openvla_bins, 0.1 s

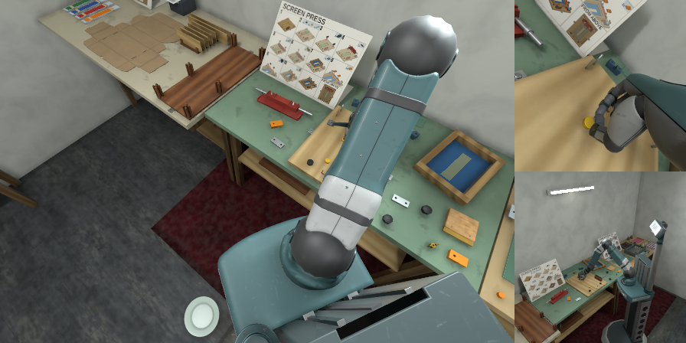R 350 -139 939, -1 50 87, 46 -77 45, 0, tips 18 39 106, 20 50 107, 7 45 64. Base. Camera 765, 0 -51 -86

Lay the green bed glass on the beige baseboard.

128 128 128 128 128 128 0 127 127 128 128 128 128 128 128 128 128 128 128
